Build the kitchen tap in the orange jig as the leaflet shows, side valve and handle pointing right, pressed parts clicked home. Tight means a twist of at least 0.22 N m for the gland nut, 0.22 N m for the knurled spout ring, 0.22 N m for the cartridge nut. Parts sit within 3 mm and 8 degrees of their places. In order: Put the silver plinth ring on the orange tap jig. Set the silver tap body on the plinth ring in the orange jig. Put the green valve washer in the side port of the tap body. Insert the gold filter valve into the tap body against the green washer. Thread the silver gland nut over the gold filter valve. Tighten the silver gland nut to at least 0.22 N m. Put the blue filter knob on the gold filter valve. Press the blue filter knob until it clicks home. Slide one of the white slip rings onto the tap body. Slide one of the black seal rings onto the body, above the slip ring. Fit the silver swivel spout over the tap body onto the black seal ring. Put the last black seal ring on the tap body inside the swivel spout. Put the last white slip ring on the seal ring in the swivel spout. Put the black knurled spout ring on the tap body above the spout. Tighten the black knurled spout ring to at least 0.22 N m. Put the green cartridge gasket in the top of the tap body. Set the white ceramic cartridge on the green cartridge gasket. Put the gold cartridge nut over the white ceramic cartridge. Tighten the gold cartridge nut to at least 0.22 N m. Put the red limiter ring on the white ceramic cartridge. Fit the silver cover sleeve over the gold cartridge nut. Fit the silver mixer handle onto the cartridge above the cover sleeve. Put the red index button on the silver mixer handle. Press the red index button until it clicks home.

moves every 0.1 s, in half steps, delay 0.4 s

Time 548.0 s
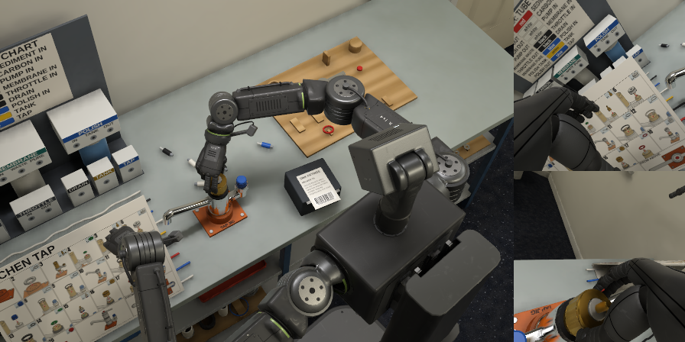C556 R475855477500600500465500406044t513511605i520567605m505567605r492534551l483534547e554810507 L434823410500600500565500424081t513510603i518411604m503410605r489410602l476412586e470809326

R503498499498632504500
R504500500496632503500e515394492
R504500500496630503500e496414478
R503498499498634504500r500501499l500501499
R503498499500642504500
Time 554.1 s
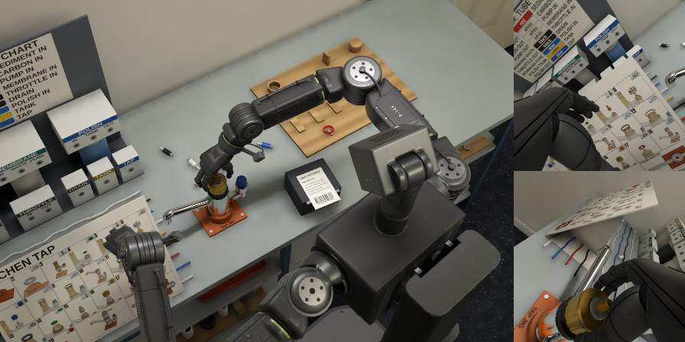C556 R475855478502600503423503437054t513506605i520572605m505572605r492533554l482533549e562804513 L434823410500600500565500424081t513510603i518411604m503410605r489410602l476412586e470810326

Rt500499500i500502500m500495500
R504498500500494500500t500503500i500498500m500498500
Rt500510499i500493499m500495498r500500499l500500499
Rt501518498i499490499m500492498r500500497l501500498
Rt501519497i499491499m500491497
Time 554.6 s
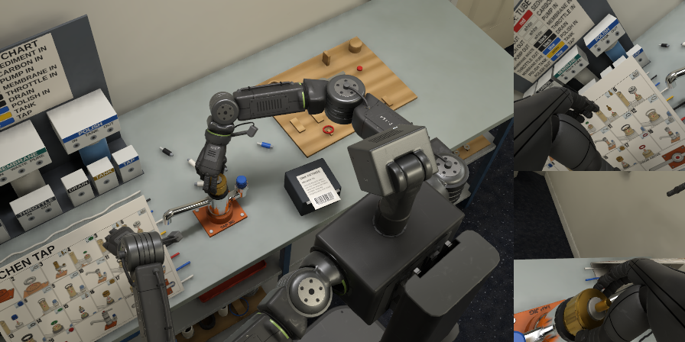C556 R475855477500600500466500406047t513509605i520570605m505567606r492534555l482533550e554810507 L434823410500600500565500424081t513510603i518411604m503410605r489410602l476412586e470810327

R503498499500502500500t501520497i499491499m500490498l501500498
R503498499500514500500t501519497i499490499r500500498l500500498
R503498499502530501500r500500498l500500498
R503498499502566501500i499491499r500500498l500500498e543476534
R502498501502600501500
R504498500499624502500r500500498l500501498e554418535
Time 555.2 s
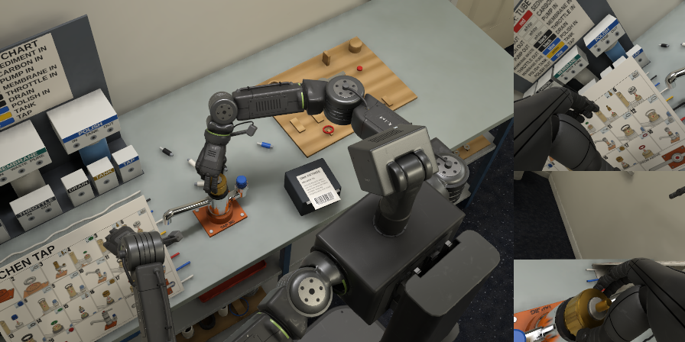C556 R475855477500600500467500406044t513511605i520567605m505566605r492533552l483533548e554810507 L434823410500600500565500424081t513510603i518411604m503410605r489410602l476412586e470810327

R504498500498632504500
R504498500496632503500e518382491
R505498498496628503500r500501499l500501499e499422484
R505498498496628503500e482458477
R503498499498636504500
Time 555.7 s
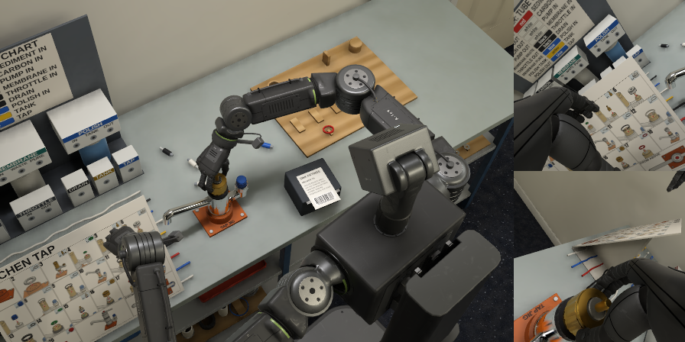C556 R475855477501600502423502437043t513510605i520567605m505566605r492533549l482533545e562800513 L434823410500600500565500424081t513510603i518411604m503410605r489410602l476412586e470809326

R502498501500642504500t503519497r499501499l500501499
R503498499503642504500e428480434
R503498499503628504500t501513499i499494500m500493499
R503498499504594502500t500503500i500499500m500499500r501500501l500499500
R503498499502558501500t499500500i500501500m500501500r501499501
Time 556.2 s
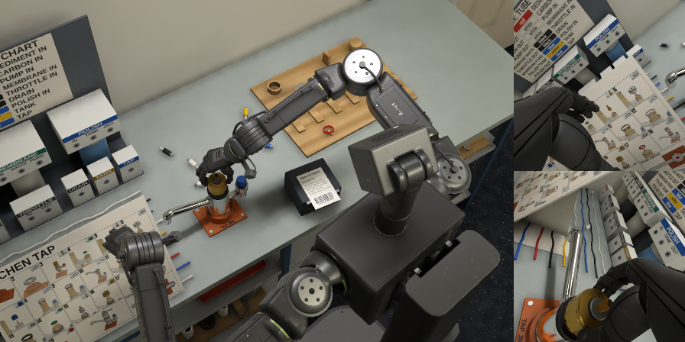C556 R475855477502600500402502520043t512511605i520567605m505567605r492534548l482535543e559789509 L434823410500600500565500424081t513510603i518411604m503410605r489410602l476412586e470810327

R503498499501524498500t500499500i500502500m500502500l500499501e485516490
R503498499501490498500t501499500i500503500m500502500
R502498501501444498500t501498500i500503500m500503500
R503500499500402500500t501497500i500503500m500503500
R504500500500370500500
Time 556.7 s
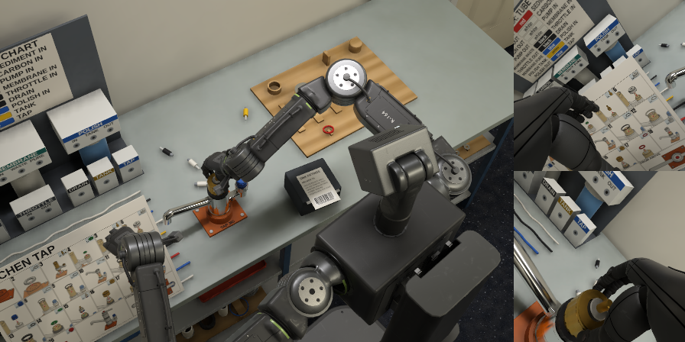C556 R475855477499600500437500577047t511509605i520568605m505568606r492534548l482534543e550787500 L434823410500600500565500424081t513510603i518411604m503410605r489410602l476412586e470809327

R506500501500356500500t500499500m500502500r500500503l501499502e568520560
R504498500499352502500l501498502
R502496501498356504500t501501500r500499503l500499504
R499494502497358505500r499500502l500500503
R499494502495360504500r499500502l500500502
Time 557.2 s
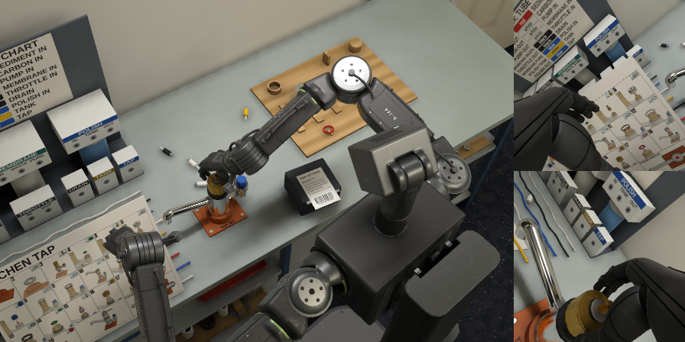C556 R475855477501600500408501538053t512506605i520572605m505571606r492534549l482534544e559791509 L434823410500600500565500424081t513510603i518411604m503410605r489410602l476412586e470810327

R499496502495356504500l500500501
R503496499495354502500t500501500i500499500m500498500r500500503l500500502e440574460
R503498495494378503500t500504500i500495500m500495500
R503496495494416503500t500504500
R503496495496454503500t500504500i500501500m500495500
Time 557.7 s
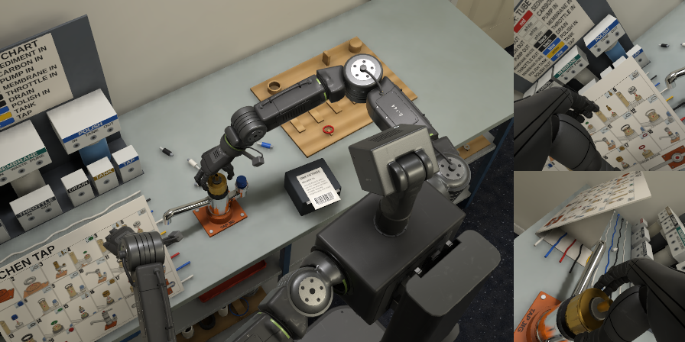C556 R475855478502600502416503446053t513506605i520572605m505572606r492534553l482533548e562804513 L434823410500600500565500424081t513510603i518411604m503410605r489410602l476412586e470810326

Rt500499500m500495500
Ri500499500m500499500
Rt500507500i500495500m500497499r500500499
Rt501514498i499491499m500494498r500500498l501500498
Rt501519497i499491499m500491497r500500497
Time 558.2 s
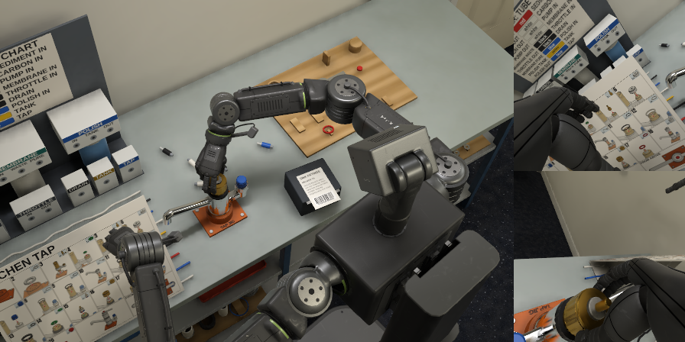C556 R475855477500600500466500406047t513509605i520570605m505567606r492534555l482533550e554811507 L434823409500600500565500424081t513510603i518411604m503410605r489410602l476412586e470810327

R504498500500502500500
R504498500500512500500t501519497i499490499m500489498r500500498l501500498
R504498500500528500500r500500498
R504498500500562500500r500500498l500500498e539478534
R504498502500598500500
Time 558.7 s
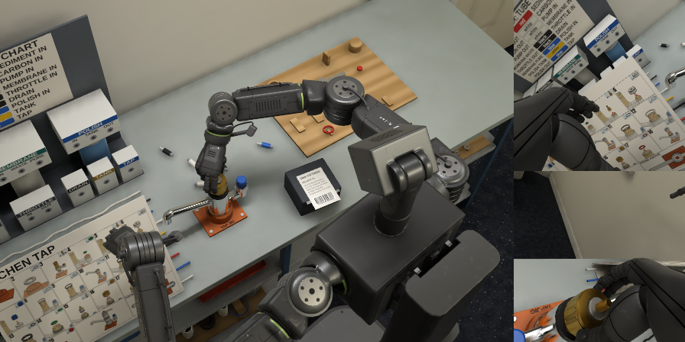C556 R475855477500600500467500405043t513511604i520567605m505566605r492534553l482533548e553811507 L434823410500600500565500424081t513510603i518411604m503410605r489410602l476412586e470810327

R504498502500622500500r500500498l500500498e556422536
R504498500499632502500
R504498500498632504500e521384495
R505498498498632504500r500501498l500501499e500408482
R505498498498634504500
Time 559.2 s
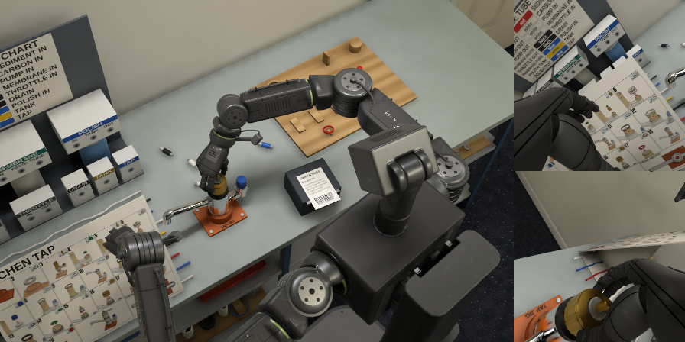C556 R475855477501600502430502428043t513511605i520567605m505566606r492533550l482533545e561805512 L434823410500600500565500424081t513510603i518411604m503410605r489410602l476412586e470810326

R503498499498640504500
R503498499500644504500
R503498499503642504500e430482435
R503498499503626504500t502512498i499494499m500493498r500501500l500501499
R503498499504594502500t500503500i500499500m500498500r500501500l500501500
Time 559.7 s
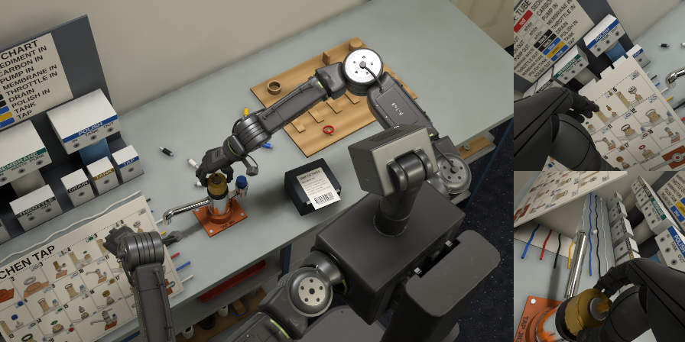C556 R475855478502600500401502511043t512511604i520567605m504566606r492534548l482534544e561788510 L434823410500600500565500424081t513510603i518411604m503410605r489410602l476412586e470809327

R503498499504556502500t500499500i500501500m500501500r500499500l500500501e466510469
R503498499503522499500i500502500m500502500r500499500l500499501e485516490
R503498499501488498500t501499500i500503500m500502500l500499500
R503498499501444498500t501498500i500503500m500502500
R503498499500402500500t501496500i500503500m500504500
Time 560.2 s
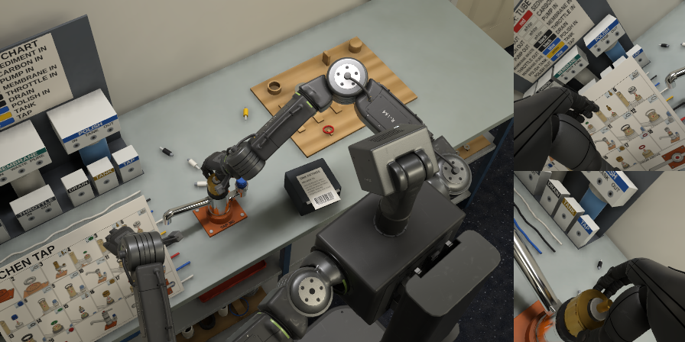C556 R475855478500600500436500577046t511509604i520567605m504566606r492535548l482535544e551786500 L434823410500600500565500424081t513510603i518411604m503410605r489410602l476412586e470809327

R504500500500370500500t500497500
R504498500499356502500t500499500m500503500r500500502l500500502e567526562
R504498502499354502500t500501500i500501500r500501504l500500503
R502496501498358504500t501501500m501501500r500500504
R499496502497362505500m501500500l501499503
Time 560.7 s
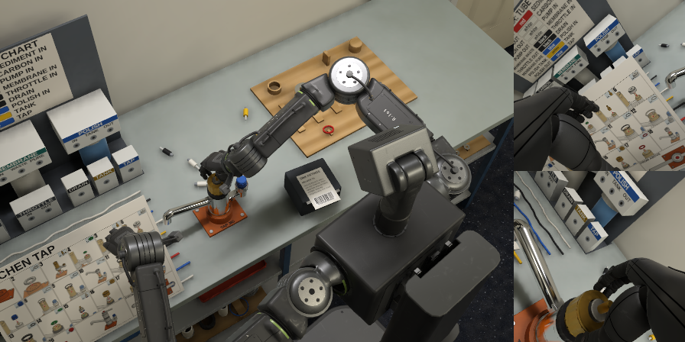C556 R475855477501600500412501547054t512505604i520571605m504571606r492534548l482534544e556789506 L434823410500600500565500424081t513510603i518411604m503410605r489410602l476412586e470810327

R499494502497362505500r500500502
R500496500495358504500l500500501
R503498499496352503500t500501500i500499500m500499500r499500503l500500502e443574462
R504498497494376503500t500505500i500495500m500495500
R503496495494412503500r500500502
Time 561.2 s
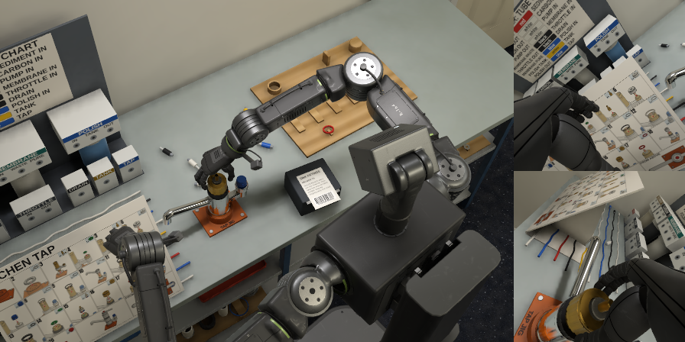C556 R475855477502600502410503456054t513506604i520572605m505572606r492534553l482533548e563800514 L434823410500600500565500424081t513510603i518411604m503410605r489410602l476412586e470810326

R505496496496452503500t500505500i500495500m500495500
Rt500505500i500501500m500494500
R504498500t500501500i500499500m500499499
R504498500500498500500t500508500i500496500m500496499r500500499l500500499
Rt501515498i499492499m500492498r500500497l501500498
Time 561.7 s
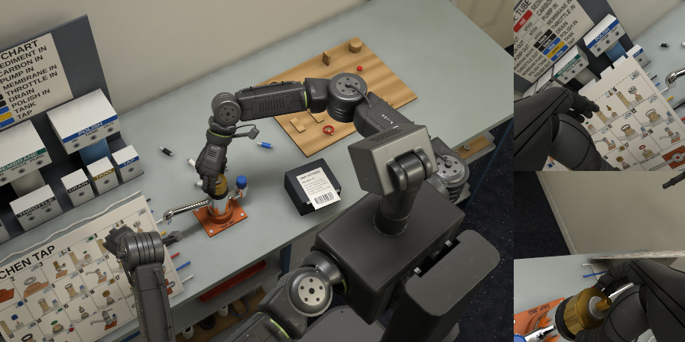C556 R475855477500600500464500407046t513509604i520568605m505568606r492534556l482533550e554810508 L434823409500600500565500424081t513510603i518411604m503410605r489410602l476412586e470810326

R503498499t501519497i499491499m500490498
Rr500500498l501500498
R503498499500510500500t501519497i499490499m500489498r500500498l500500498
R503498499500526500500r500500498l500500498
R503498499500558500500r500500498l500500498e538480531
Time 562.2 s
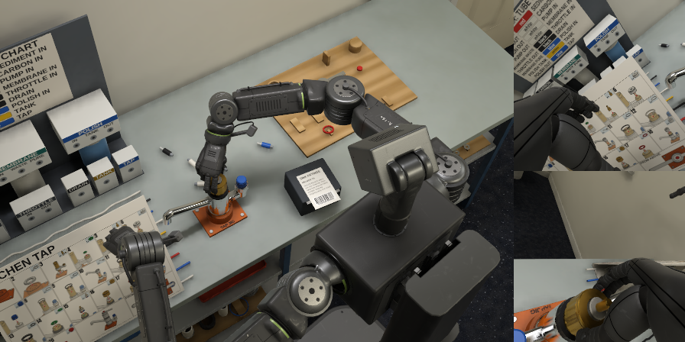C556 R475855477500600500467500406044t513511605i520568605m505567605r492534553l483533548e554810507 L434823410500600500565500424081t513510603i518411604m503410605r489410602l476412586e470810327

R502500501500594500500
R504500502500620500500i499491499m500491497r500500498l500501498
R504498500499630502500e544398520
R504498500498632504500
R505500498498628504500t500519497r499501498l500501499e503412486
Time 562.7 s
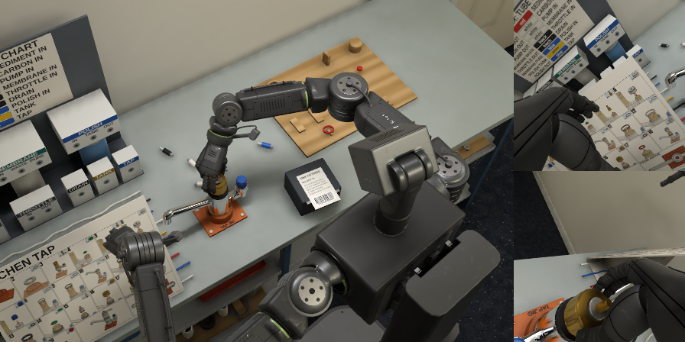C556 R475855477501600501445501417043t513511605i520567605m505566606r492534551l482533546e558808511 L434823410500600500565500424081t513510603i518411604m503410605r489410602l476412586e470809326

R505500498498628504500e488452480
R503498499498636504500
R502498501500644504500
R502498501500644504500e433480438
R502498501503634504500t502514498i499493499m500492499r500501499e428474427
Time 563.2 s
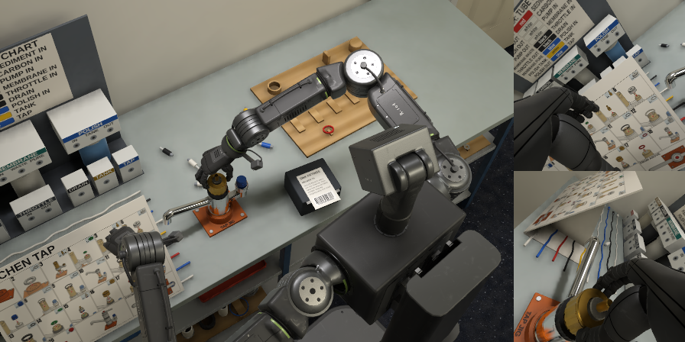C556 R475855477502600501401502489043t512511605i520567605m505567605r491535548l482534544e563791512 L434823409500600500565500424081t513510603i518411604m503410605r489410602l476412586e470809326

R502498501503600504500t500505500i500498500m500497500r500501500
R502498501504564502500t499500500i500501500m500501500r500499500
R503498499502528501500t500499500i500502500m500502500r500499500e481514485
R504498500501498498500i500503500m500503500
R504500500501454498500t501499500i500503500m500503500
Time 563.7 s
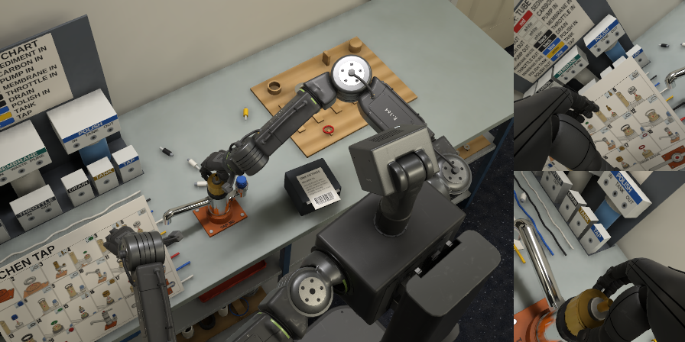C556 R475855477500600499429500570044t511510605i521567605m505566605r491535547l482534543e552786502 L434823410500600500565500424081t513510603i518411604m503410605r489410602l476412586e470809327

R502498501500410500500t501497500i500504500m500503500
R503500499500376500500
R504498500500358500500e569522563
R504498500499354502500m500501500r500500501l500500501
R503496499498358504500t501500500r500500503l500499503
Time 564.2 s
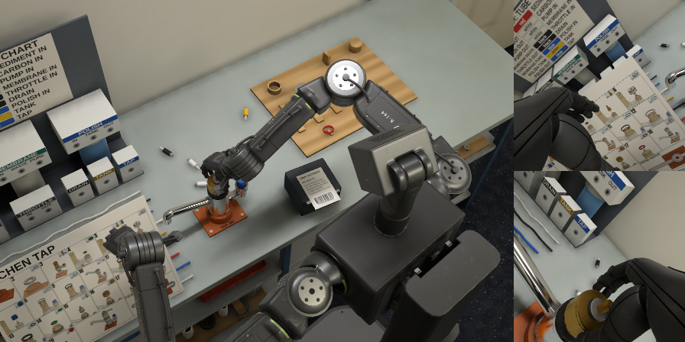C556 R475855477500600500424500565051t511507605i521571605m505570605r491534548l482534543e553788503 L434823410500600500565500424081t513510603i518411604m503410605r489410602l476412586e470809327

R500496500498360504500i499500500l500499502
R499494502497362505500t501501500r500500505l501499504
R499496502496358503500
R502496501495352502500r500500504l500500503e448590466
R504498497494370503500t500505500i500495500m500495500l500500502e432554453
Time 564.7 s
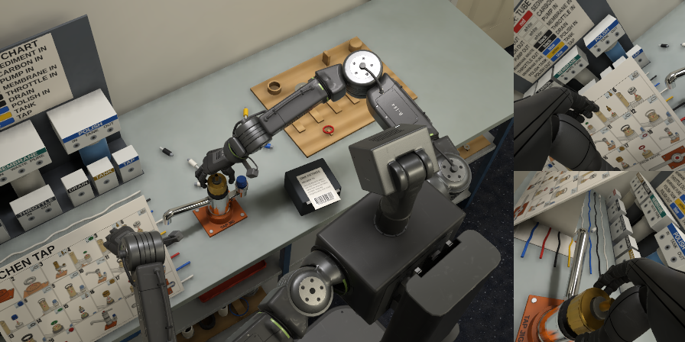C556 R475856477502600501403503476054t512506605i521573605m505572605r491534550l482534546e563795513 L434823410500600500565500424081t513510603i518411604m503410605r489410602l476412586e470810327

R503496495494406503500
R503496495495444502500i500495500m500495500
Rt500504500i500501500m500498500
Ri500499500
Rt500512499i500495500m500496499r500500498l500500499
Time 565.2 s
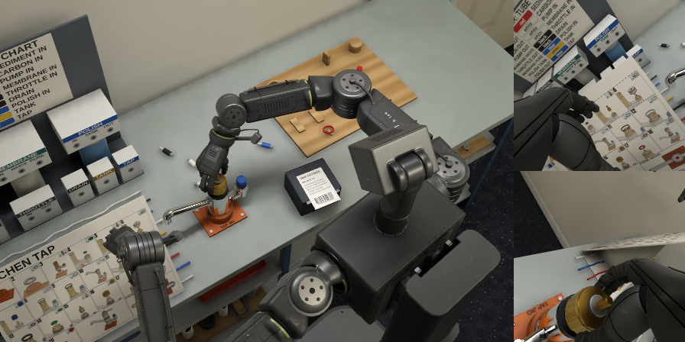C556 R475856478500600501457501410047t512510605i520570605m505569605r492534555l482533550e556809509 L434823410500600500565500424081t513510603i518411604m503410605r489410602l476412586e470810327

Rt501518497i499491499m500492498l501500498
Rt500518497i499491499m500491498r500500498
Rt500519497i499490499m500490498r500500498l501500498
R504498497500508500500r500500498l500500498
R504498500500522500500r500500498l500500498
R504498500502552501500r500500498l500500498
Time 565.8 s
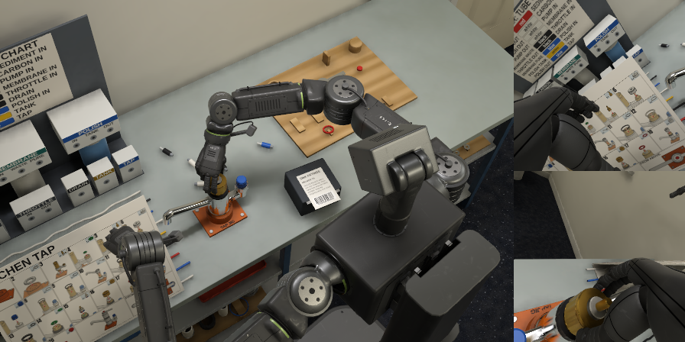C556 R475855477500600500467500405044t513511605i520568605m505567605r492534553l483533548e553810507 L434823410500600500565500424081t513510603i518411604m503410605r489410602l476412586e470810327

R504500502502588501500e553466541
R504498502501616503500r500500498l500501498
R504498500498628504500e548404525
R504498500498632504500
R507500499496630503500r500501498l500501499e507402486
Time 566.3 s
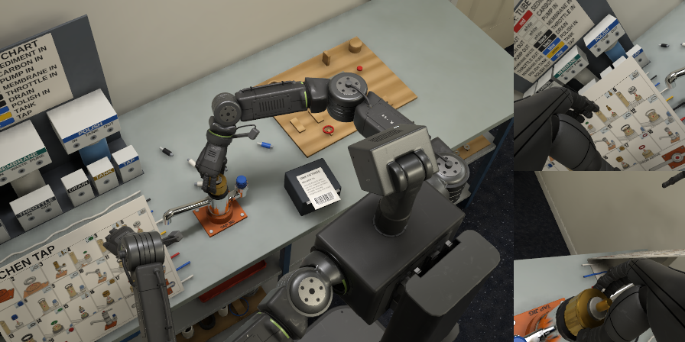C556 R475855477501600501447501415043t512511605i520567605m505566605r492534550l482533545e558808510 L434823410500600500565500424081t513510603i518411604m503410605r489410602l476412586e470810327

R507500499496628503500e491448482
R505500498498634504500
R504498500500640504500
R504498500503642504500t504518497m501489498r500501499e434480441
R504498500503638504500t503515497i499491499m501491498r500501500e426474426
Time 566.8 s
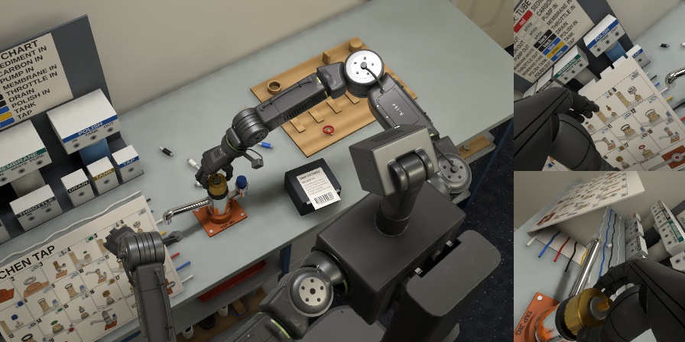C556 R475856477502600501401502486043t511512605i520567605m505567605r492535548l482535543e563790512 L434823409500600500565500424081t513510603i518411604m503410605r489410602l476412586e470810327

R503498499504608502500t501507500i499496500m500496500
R503498499502572501500t499500500i500501500m499500500r500499500
Rt499499500m499502500e478510482
R504498500500506500500t499499500i500502500m500502500
R504500500500462500500t500499500i500503500m500503500
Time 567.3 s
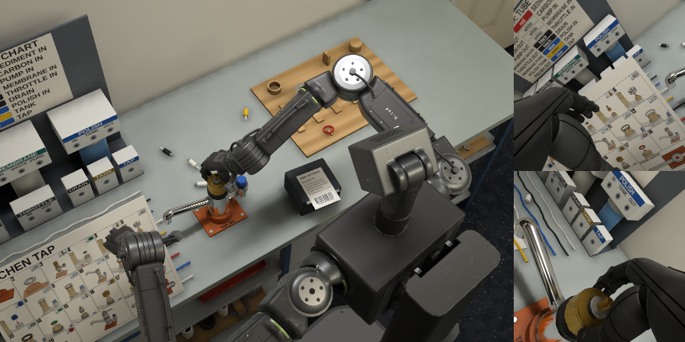C556 R475856478500600500427500568044t512511605i521568605m505567605r492536547l482535543e553786502 L434823410500600500565500424081t513510603i518411604m503410605r489410602l476412586e470810327

R503500499500416500500t500497500i500504500m500504500
R503500499500380500500m500502500
R503498499500360500500t501497500i500501500m500501500r500500502l500500501
R504498500500354500500t501499500i499499500r500499503l500499503e560526554
R502496501500358504500r500499506l500499502
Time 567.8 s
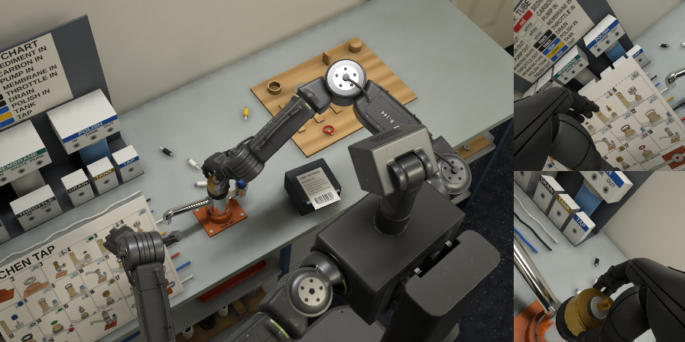C556 R475856477500600500426500567051t511508605i521572605m505571605r492535547l482535543e553788503 L434823410500600500565500424081t513510603i518411604m503410605r489410602l476412586e470809327

R499494502497360505500t501500500m501500500l500499504
R497494501497362505500
R499496502495360504500r500500502l501499503
R502498501496354503500r500500502l501499502e453592473
R504498497494364503500t500503500i500496500m500495500e435564455
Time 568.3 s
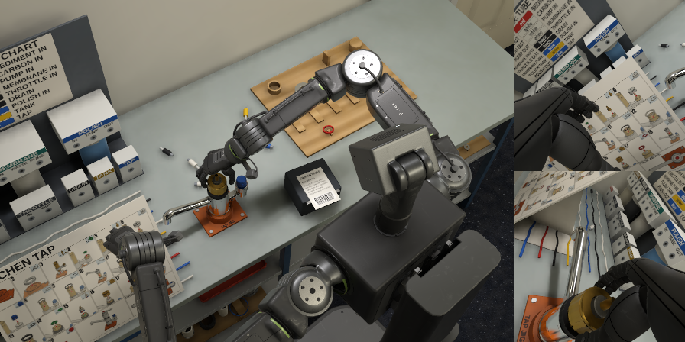C556 R476856477503600501402503480053t512506605i520572605m505572605r492533553l482534546e563794513 L434823410500600500565500424081t513510603i518411604m503410605r489410602l476412586e470809326

R503496495494398503500t500504500l500500501
R504496493495436502500i500499500m500495500
Rt500504500i500502500m500501500
Rt500502500i500499500m500499500
Rt501509499i500495500m500495499r500501499l500500499
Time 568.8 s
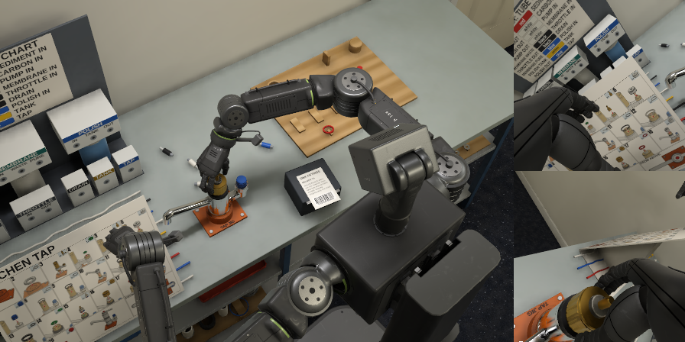C556 R475856478501600502449502414050t512508605i520571605m505570606r492533555l482533549e559808511 L434823410500600500565500424081t513510603i518411604m503410605r489410602l476412586e470810326

R503498499t501515498i500491499m500491498r500500497l500500498
Rt501518497i499491499m500490498l501500498
Rt501519497i499491499m500489498l501500498
R503498499501506503500t501519497r500500498l501500498
R503498499499518502500r500500498l500500498
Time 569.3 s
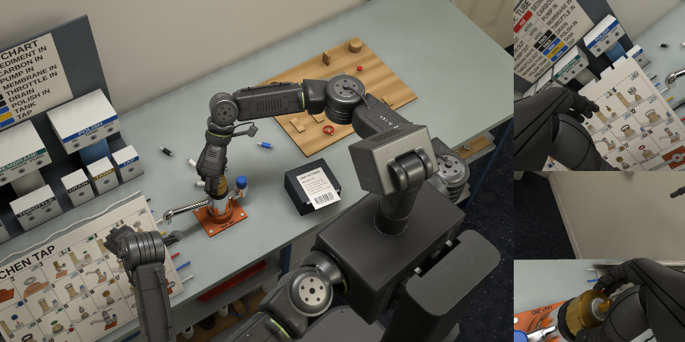C556 R475856477500600500467500406045t513510605i520568606m505568605r492534555l482533549e554810507 L434823410500600500565500424081t513510603i518411604m503410605r489410602l476412586e470810327

R503498499500540500500r500500498l500500498
R502498501500568500500e540476532
R502498501500592500500t501520497r500500498l500500498
R502498501501606503500e550428530
R503498499499612502500
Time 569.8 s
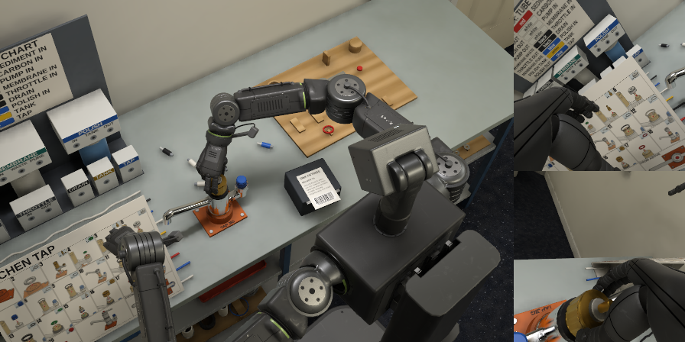C556 R475856477500600500460500408043t513511605i520566605m506567605r492533551l482533546e555810509 L434823410500600500565500424081t513510603i518411604m503410605r489410602l476412586e470810327

R503498499498608504500r499501499l500501499
R503496499496594503500t500512499i499495500m499494499r500501499
R503496499496570503500t500502500i500499500m500499500r500500501l500500501
R503498499497542501500t500499500i500501500m500501500r500499501l500499501
R504498502500516500500t500499500i500502500m500502500
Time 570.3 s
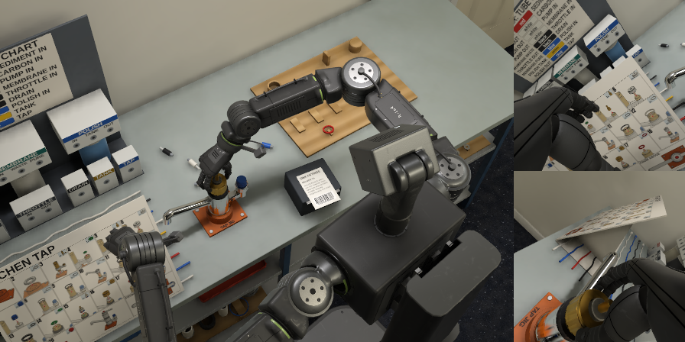C556 R475856477501600501411501454043t513511605i520566605m506567605r492534549l482533544e563796513 L434823409500600500565500424081t513510603i518411604m503410605r489410602l476412586e470810327

R504498502500486500500t501499500i500502500m500502500
R503498499500444500500t501498500i500503500m500502500e507564522
R503498499500408500500t500497500i500504500m500503500
R504500502500380500500t500497500i500503500
R504500500497372501500t499503500i500496500m500495500r500501506l500500506
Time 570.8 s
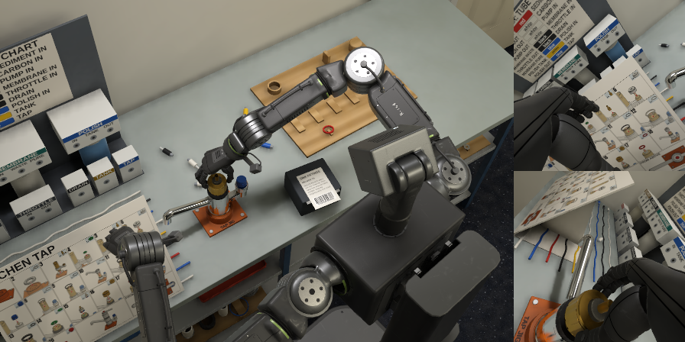C556 R475856477500600500402500480048t513508605i520568606m506569606r492533549l482533545e563788511 L434823410500600500565500424081t513510603i518411604m503410605r489410602l476412586e470810327

R504498497496396503500i500496500
R505498496496430503500i500496500
Rt500503500i500501500m500500499
Ri500499500m500497499
Rt500510499i499495499m500494498r500500498l501500498
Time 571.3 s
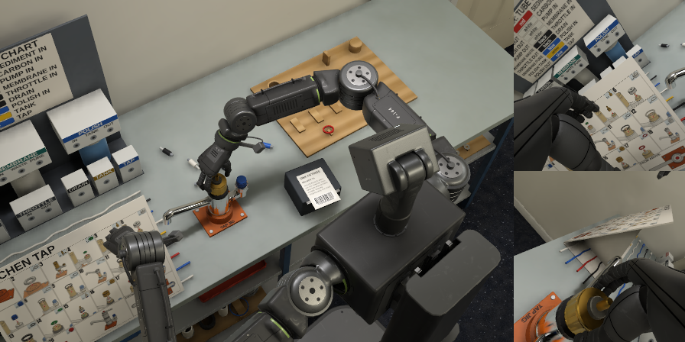C556 R475856477501600501437501422048t513508605i520569606m506568606r492534554l482532549e560807512 L434823410500600500565500424081t513510603i518411604m503410605r489410602l476412586e470810327

Rt500516498i499491499m499490498
Rt500517498m499489498r500500497
Rt500518497i499491499m500488498l501500498
Rt501523495i499489498m500486496r500500498
R502498501500504500500t502532492i499484497m500482495r500500498l500500498
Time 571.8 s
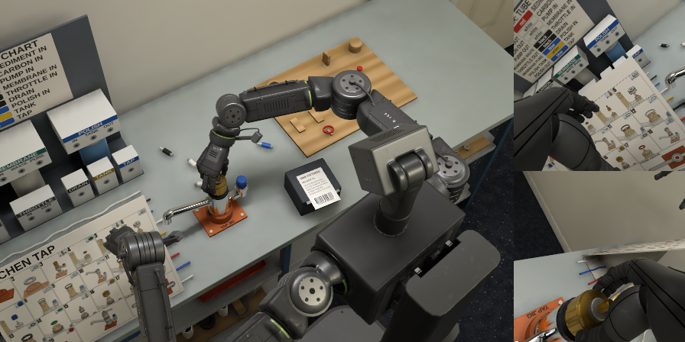C556 R475856477500600500450500414044t513510605i520566605m505567605r492534553l482533549e558809510 L434823410500600500565500424081t513510603i518411604m503410605r489410602l476412586e470810327

R502498501500510500500t501533491r500500498l500500498
R502498501500522500500t501534490i498483496m499481494r500500498
R502498501500532500500i498484497m499481494r500500498l500500498
R502498501500540500500e522478514
R502498501499544502500
R502498501499544502500t502530492i498485497m500482495r500501499l500501499
R502498501499546502500t502534490i498484496m500481494
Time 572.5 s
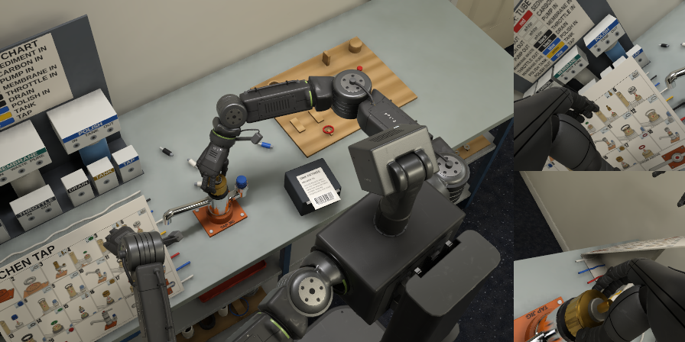C556 R475856477500600500444500417042t513511605i521565605m505566605r492534550l483533545e559808511 L434823410500600500565500424081t513510603i518411604m503410605r489410602l476412586e470810327

R502498501500546500500
R502498501500546500500i498484497r499501499l500501499
R502498501500544500500e505452498
R501498503500544500500
R501498503500546500500
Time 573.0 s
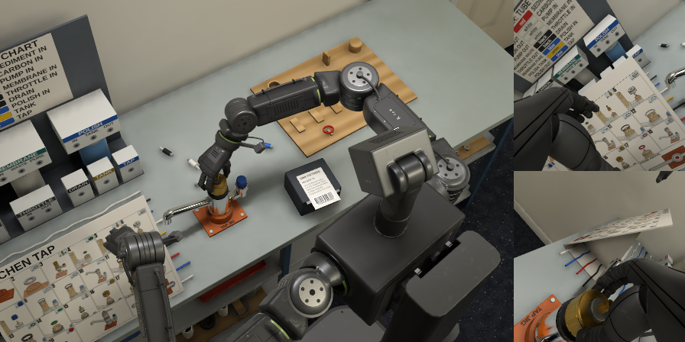C556 R475856477500600500423500437042t512511605i521565605m506566605r492535548l482534544e563803514 L434823410500600500565500424081t513510603i518411604m503410605r489410602l476412586e470810327

R503498504500546500500
R503498504499546502500t505534490r500501499l500501500
R503498504499546502500
R503498504500546500500
R504498502502546501500e485460477
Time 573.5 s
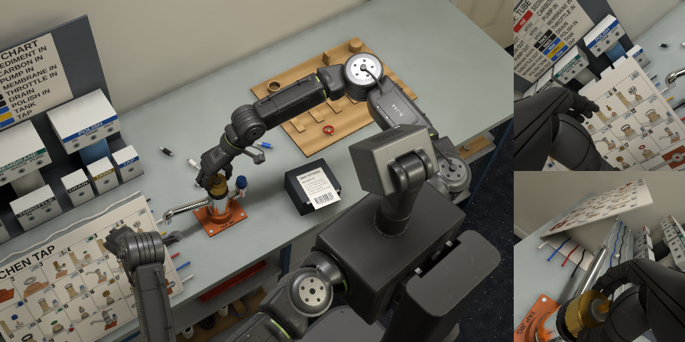C556 R475856477500600500407500463042t511511605i521565605m507566605r491535547l482534543e563794513 L434823409500600500565500424081t513510603i518411604m503410605r489410602l476412586e470809326

R504498502502546501500
R503498504502544501500t507534490i496484496
R503498504500538500500
R503498504500530500500t510534490m498480494
R503498504500522500500
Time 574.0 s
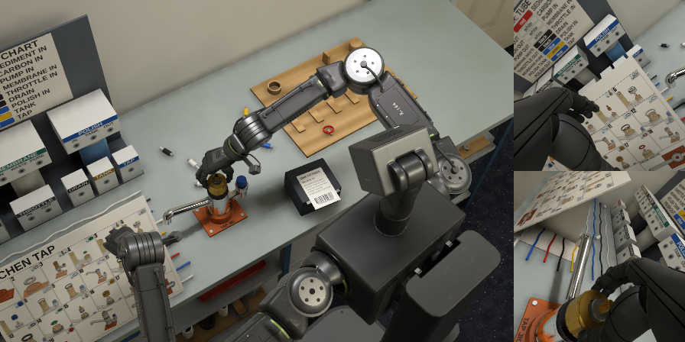C556 R475856477500600500400500492042t510511604i522564605m507566605r491536547l481535543e562786510 L434823409500600500565500424081t513510603i518411604m503410605r489410602l476412586e470809327

R504498502500498500500
hold
Rt511535490
hold
hold
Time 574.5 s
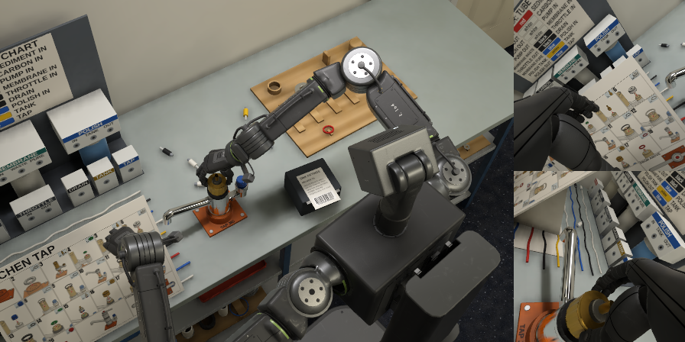C556 R475856477499600500401500512042t509511604i521564605m507566606r491536547l481535543e561785508 L434823409500600500565500424081t513510603i518411604m503410605r489410602l476412586e470810327

R504498500500506500500
R504498500500508500500
R504498500500512500500
R504498500500512500500t511535490m498480494
R504498502500512500500
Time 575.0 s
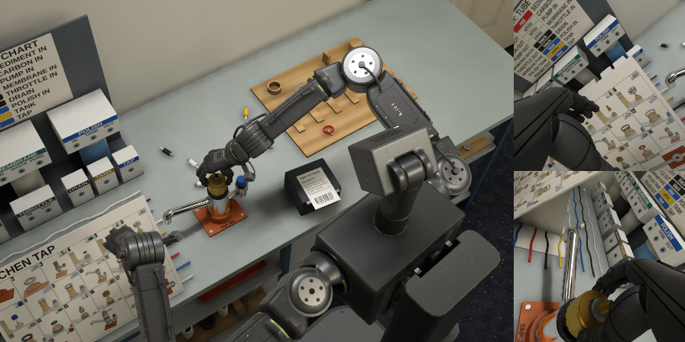C556 R475856477500600500400500507042t511511605i521565605m507566606r491536547l481535543e561785509 L434823410500600500565500424081t513510603i518411604m503410605r489410602l476412586e470810327

R504498502500512500500
hold
hold
hold
hold
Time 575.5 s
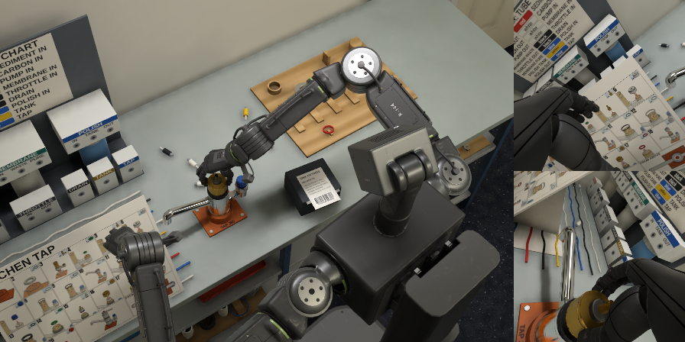C556 R475856477500600499401500513042t511511605i521565605m506566606r491536547l481535543e561785508 L434823409500600500565500424081t513510603i518411604m503410605r489410602l476412586e470810327

Rt509527494i498488498m498484496
Rt503509499i499496499m499495499
Rt500499500i500501500m500501500
Rt500499500i500501500
Rt500498500i500501500m500501500
R503498499t500498500i500502500m500502500
Rt501494500i499505500m500505500r500499501l500499501
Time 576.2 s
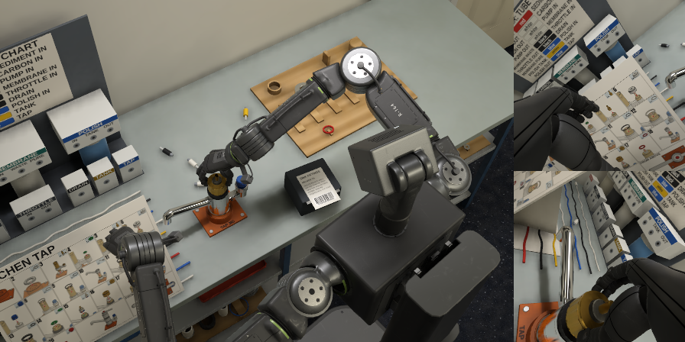C556 R475856477500600499401500515045t511510605i521566605m506568606r491536547l481535543e561785508 L434823410500600500565500424081t513510603i518411604m503410605r489410602l476412586e470810327

Rt501494500i499510500m500508500l500500502
Rt501496500i499506500m499505500r500498505l500499503
Rt501500500m499502499r500499504l501498505
hold
Rm500499500r500500502l500500502
R503496499l500500501
